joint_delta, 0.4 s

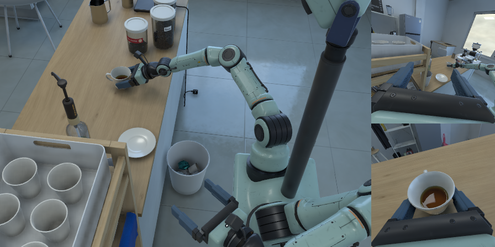R joints 62 54 49 73 123 -2 -4, 606 -512 47, 88 -6 -47, -7 -100 -1, 83. L joints 16 -43 -21 131 61 71 77, 222 246 416, 76 -64 -7, -65 -76 -1, 94. Torso joints 340. Camera 210 660 1166, 6 -65 -76, -99 -12 3

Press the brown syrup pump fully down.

R475449559523500426509490 L529517700458580352601500
